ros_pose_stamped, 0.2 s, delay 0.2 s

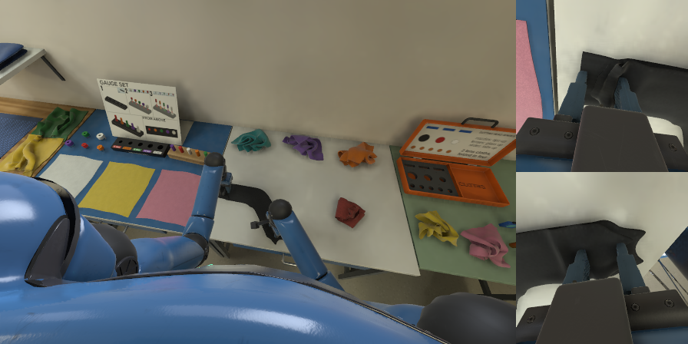R 336 -19 817, 0 0 -100, -82 -57 0, 39. L 485 245 817, 0 0 -100, -1 -100 0, 40. Base. Head 10 58. Camera 97 12 1644, 52 9 -85, 17 -98 0
right_pose: {position: {x: 0.3358, y: -0.0194, z: 0.8167}, orientation: {x: -0.887, y: 0.463, z: -0.001, w: 0.002}}
right_gripper: {position: 0.0389}
left_pose: {position: {x: 0.4855, y: 0.2449, z: 0.8173}, orientation: {x: 1.000, y: -0.003, z: 0.001, w: 0.002}}
left_gripper: {position: 0.0398}
base: {forward: 0.0000, left: 0.0000, turn_left: 0.000}
head: {pan: 0.174, tilt: 1.013}

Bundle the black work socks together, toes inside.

right_pose: {position: {x: 0.3304, y: -0.0229, z: 0.8157}, orientation: {x: -0.887, y: 0.463, z: 0.000, w: 0.001}}
right_gripper: {position: 0.0439}
left_pose: {position: {x: 0.4861, y: 0.2510, z: 0.8160}, orientation: {x: 1.000, y: -0.003, z: 0.001, w: 0.001}}
left_gripper: {position: 0.0438}
base: {forward: 0.0000, left: 0.0001, turn_left: 0.000}
head: {pan: 0.176, tilt: 1.013}
